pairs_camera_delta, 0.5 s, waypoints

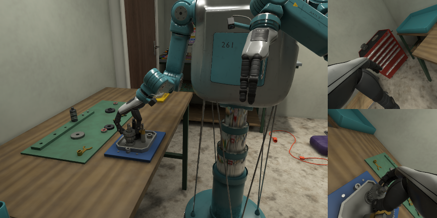R -133 82 875, 0 93 37, -99 -4 10, 42, tips 15 18 124, 24 75 125, 6 75 125. L 198 -46 531, 2 93 37, 40 -34 85, 96, tips 15 12 123, 21 -106 124, 4 -106 125. Base. Camera 471, -2 -93 -37

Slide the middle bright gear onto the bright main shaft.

R: position x=+0 y=-7 z=-3 rotation rx=+0.0 ry=-0.5 rz=-0.2 grip=+3 thumb thumb_x=+0 thumb_y=-2 thumb_z=+0 index index_x=+0 index_y=+2 index_z=+0 middle middle_x=+0 middle_y=+1 middle_z=+0 | L: position x=+0 y=+0 z=+0 | base forward=+0 left=+0 turn_left=+0.0
